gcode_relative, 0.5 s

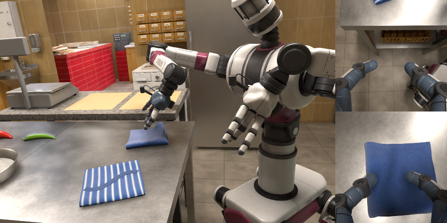R 547 -259 51, 46 -32 -83, -50 -86 5, 44, tips 0 -32 145, 23 102 129, 0 30 146, -23 98 133. L 530 201 150, 37 -44 -82, -77 -64 0, 40, tips 0 30 145, 23 -102 129, 0 -28 146, -23 -102 129. Camera 1024 667 446, -50 -80 -32, -83 55 -8

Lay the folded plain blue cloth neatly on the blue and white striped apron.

T1 G91 G1 X13.6 Y27.0 Z-48.4 A-4.5 B-0.9 C-0.1 S44.1
T2 G91 G1 X0.0 Y0.0 Z0.0 A0.0 B0.0 C0.0 S40.6
